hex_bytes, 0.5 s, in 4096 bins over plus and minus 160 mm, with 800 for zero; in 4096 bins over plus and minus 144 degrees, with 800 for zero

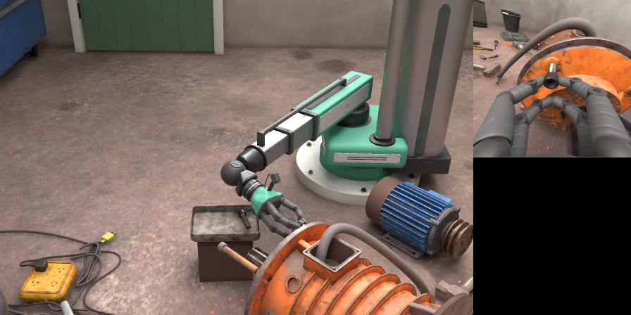R 148 907 1157, 66 27 -70, -64 -28 -71, 17, tips 20 -17 146, 18 16 145, -18 5 144, -18 -5 144. Camera 1184, 0 51 86, 100 1 0

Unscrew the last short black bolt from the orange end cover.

7FC7FE7FD8008027FDC037F473D8208008CF82680092883F8006D983F
